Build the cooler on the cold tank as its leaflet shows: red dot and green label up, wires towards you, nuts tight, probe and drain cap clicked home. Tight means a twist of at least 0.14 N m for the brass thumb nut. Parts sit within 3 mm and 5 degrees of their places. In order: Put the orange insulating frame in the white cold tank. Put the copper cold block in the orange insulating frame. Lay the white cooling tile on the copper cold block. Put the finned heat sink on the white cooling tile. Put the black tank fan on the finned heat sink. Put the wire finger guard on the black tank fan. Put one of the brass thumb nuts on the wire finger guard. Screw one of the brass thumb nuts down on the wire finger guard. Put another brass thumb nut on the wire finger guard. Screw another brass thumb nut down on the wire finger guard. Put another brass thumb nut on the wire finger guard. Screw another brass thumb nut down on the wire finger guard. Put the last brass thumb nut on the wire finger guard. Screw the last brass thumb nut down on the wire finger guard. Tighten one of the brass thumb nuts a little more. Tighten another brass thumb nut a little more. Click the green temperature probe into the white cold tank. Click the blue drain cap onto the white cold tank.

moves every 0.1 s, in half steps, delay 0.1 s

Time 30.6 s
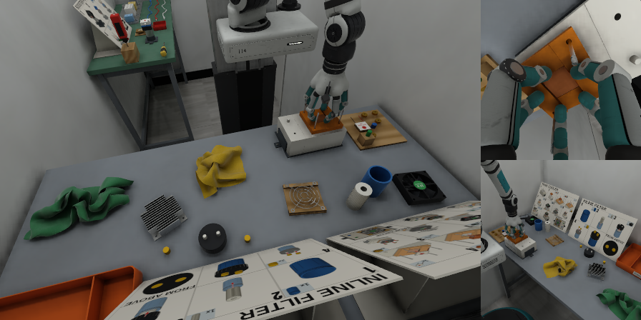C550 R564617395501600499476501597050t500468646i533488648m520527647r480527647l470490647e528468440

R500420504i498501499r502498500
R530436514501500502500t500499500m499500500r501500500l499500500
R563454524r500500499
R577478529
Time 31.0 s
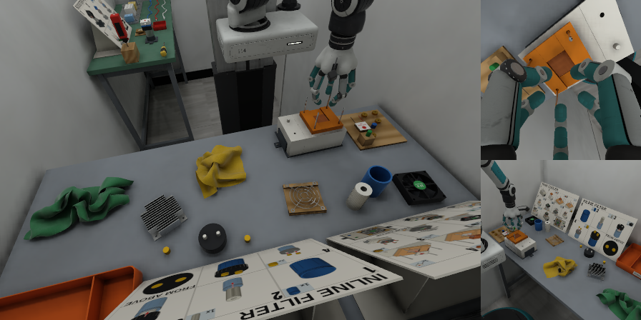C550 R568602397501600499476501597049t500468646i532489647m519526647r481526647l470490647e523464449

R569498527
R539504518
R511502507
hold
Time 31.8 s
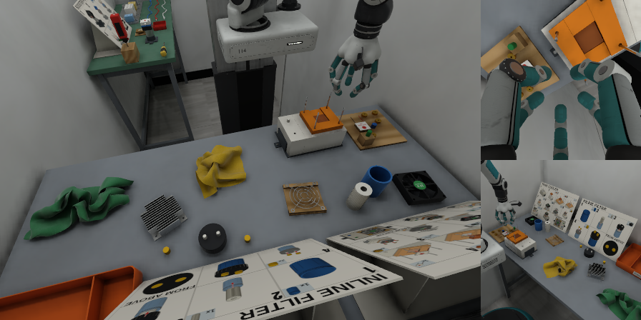C550 R580601401500600500476500597049t500467646i531489647m519526647r480526646l469490647e527465448

Rt500475505i537488504m516521505r485522505l468489505
Rt500457503i561480495m525534503r474536503l435479492
Rt500457498i565479481m526535498r473538497l433478480
Rt500467495i546485479m520527495r480527495
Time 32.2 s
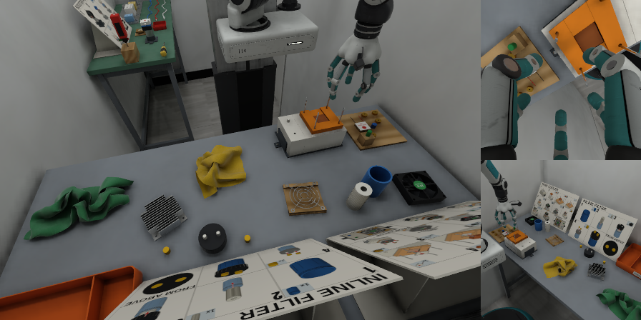C550 R580601401500600500476500597115t500433652i577475650m538552652r462553652l423475650e527465448

Rt500484495m511515495
Rt500494498i510497492r496505498l490497492
hold
hold
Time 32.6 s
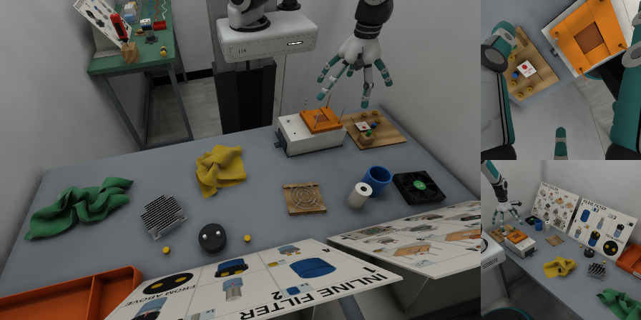C550 R580601401500600500476500597158t500410647i612464630m552572647r447573647l388464630e527465448

R506498501500506500500t500506500m499499500r501499500
R514498503500512500500t500510500m497496500r503496500
R518498503500518500500t500512500m495493500r505493500
R523498502500522500500t500510500m494492500r506492500
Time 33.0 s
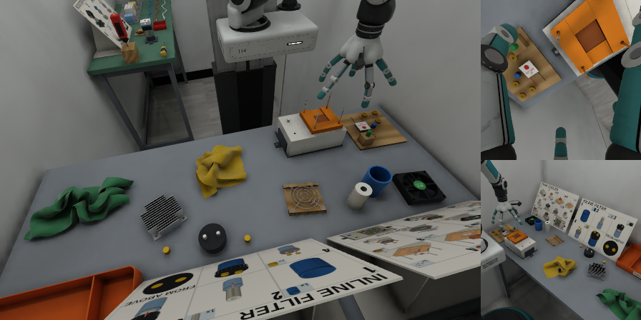C550 R582601401500600500481500598153t500418647i611464631m550569647r449570647l387463629e528466448

R525498503500526500500t500507500m494492500r506492500
R528500504500528500500t500505500m494492500r506492500
R525502503502530499500t500504500m494491500r506492500
R525504503502530499500t500504500m493491500r506492500
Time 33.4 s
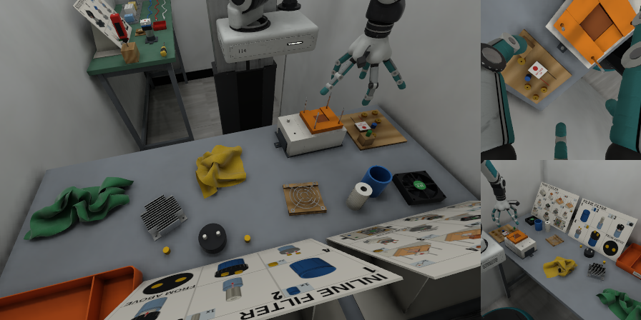C550 R588601402500600500501500600130t500428647i611464631m543559647r457559647l387463629e532467446

R525504503500532500500t500505500m493491500r506492500
R523506502499532498500t500507500m493491500r506492500
R521508503499530498500t500507500m493491500r506491500
R521508503500530500500t500508500m493491500r506491500
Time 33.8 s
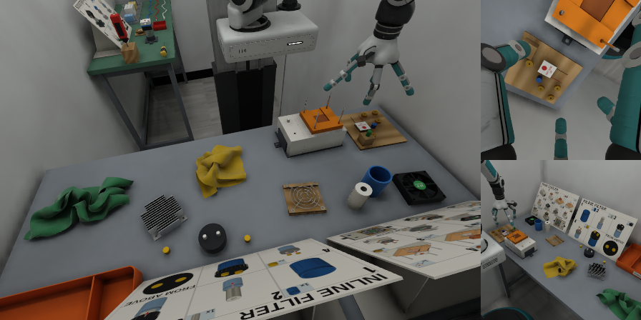C550 R594603402500600500524500597108t500435647i611464631m535548647r464550647l387463629e536469445

R520510502500530500500t500508500m493491500r507491500
R520512502500530500500t500508500m493490500r507491500
R518514503500530500500t500508500m493490500r507491500
R515514502500530500500t500509500m493490500r507490500
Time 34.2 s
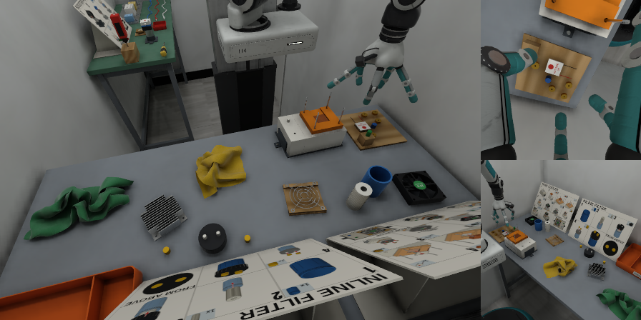C550 R598606402500600500545500589083t500444647i611464631m527537647r472539647l387463629e540471443

R514516503499532498500t500510500m497495500r507490500
R513516501499532498500t500510500m497495500r504495500
R511518503500530500500t500511499m498496499r503495499
R511520503500530500500t500511500m498497500
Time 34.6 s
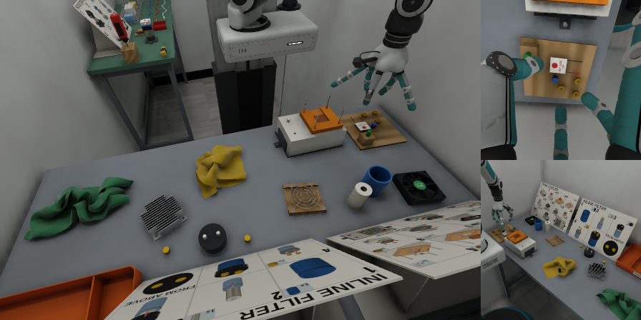C550 R602610402500600500565500576061t500457647i611464631m521529647r479530647l387463629e544473441

R511520503499530498500t500506500
R508522502499530498500t500505500r501499500
R508522502500530500500t500504499i501500499m497496499r503497499l502500502
R506524501502530499500t500502500i502499498m499500500r501500500l501500500
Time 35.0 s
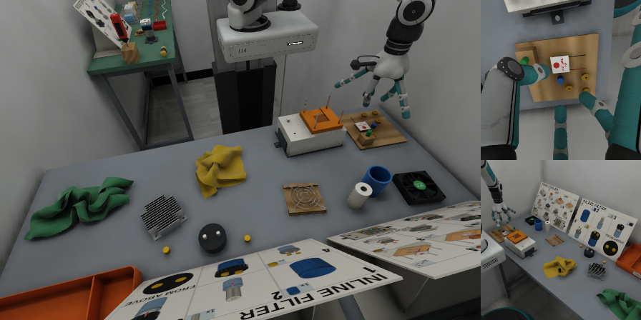C550 R604615402500600500580500560052t500466647i611464631m520527647r480527646l387463629e548476439

R506524501502530499500
R504524502500532500500
R504526502499532498500i501500499m501501500r499501500l496499496
R501528502499530498500l496499496
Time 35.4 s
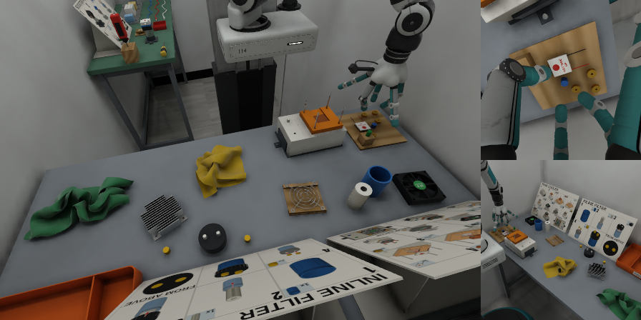C550 R606620403500600500592500539050t500467647i613463629m519527647r481527646l391464633e552479437

R500528500500528500500
R501526502500526500500l496499496
R499524503500520500500l496499496
R498520501500512500500
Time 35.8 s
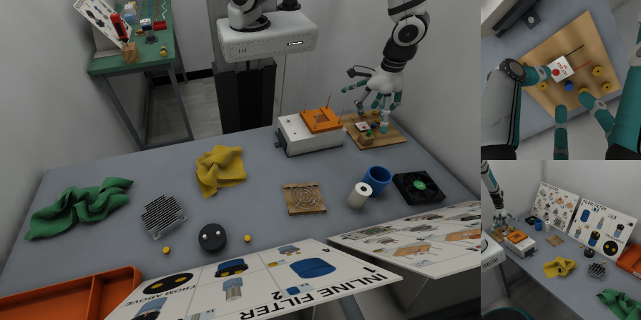C550 R607626403500600500598500520051t500467647i613463629m520527647r480527646l390464632e556482435

R498516501500506500500
R498512501
R498506501
R498500501499500498500
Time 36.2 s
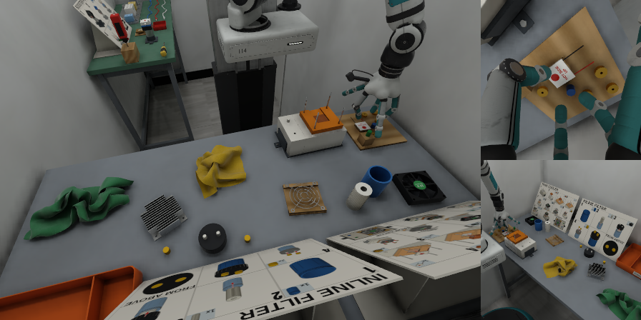C550 R607630403500600501599500516051t500467647i613463629m520527647r480527646l389464631e557484434

hold
hold
R498518501500498500500
R498536501500496500500
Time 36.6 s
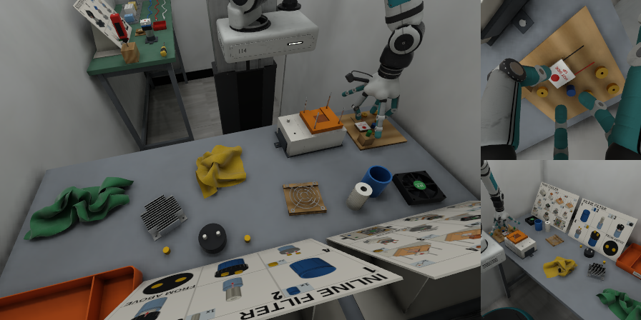C550 R607630402500600500599500516051t500467647i613463629m520527647r480527646l389464631e558485434

R499544498
R499538498500498500500
R497528502
R497518502t500502500m499498500r500499500l498499498
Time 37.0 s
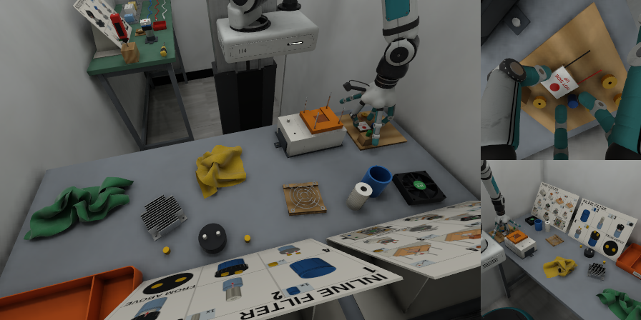C550 R607640402500600501598500518051t500467647i613463629m520527647r480527646l389464631e562490431

R498508501t500506500m497496500r502496500
Rt500509500m495493500r505494500
Rt500510500m494491500r506492500
Rt500502499m499499499r500499500
